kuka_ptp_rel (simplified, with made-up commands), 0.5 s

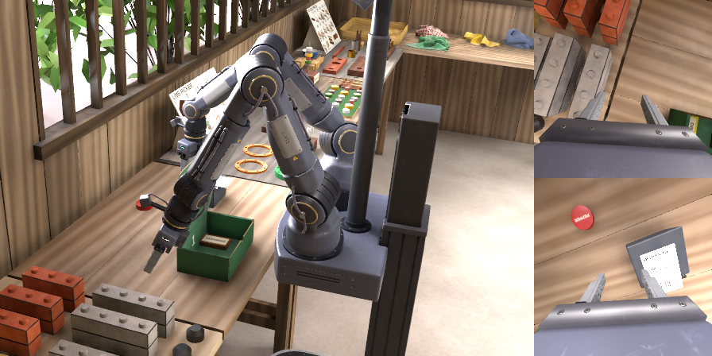R joints -32 51 -44 91 16 45 8, 531 -191 131, 7 -2 -100, -31 -95 0, 65. L joints -9 22 -36 126 44 3 -60, 423 343 138, 43 7 -90, 16 -99 0, 66. Torso joints 524. Base. Camera -182 1630 1030, 22 -88 -42, -96 -27 6

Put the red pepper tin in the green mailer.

R: PTP_REL {A1 7.36, A2 16.23, A3 1.53, A4 -32.91, A5 2.39, A6 16.18, A7 10.26}
L: PTP_REL {A1 0.14, A2 -0.03, A3 0.16, A4 0.06, A5 0.01, A6 -0.10, A7 -0.04}
